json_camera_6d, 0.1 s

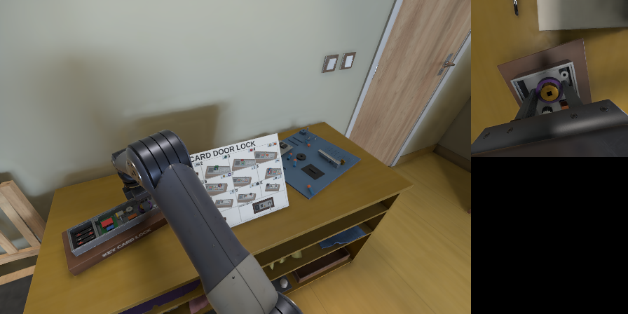R -338 182 833, 0 77 63, 61 50 -61, 49. Base. Camera 734, 0 -77 -64
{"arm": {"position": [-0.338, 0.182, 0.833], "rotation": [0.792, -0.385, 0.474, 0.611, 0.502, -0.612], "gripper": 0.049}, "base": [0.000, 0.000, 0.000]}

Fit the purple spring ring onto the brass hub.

{"arm": {"position": [-0.338, 0.183, 0.834], "rotation": [0.792, -0.385, 0.473, 0.610, 0.503, -0.612], "gripper": 0.064}, "base": [0.000, 0.000, 0.000]}
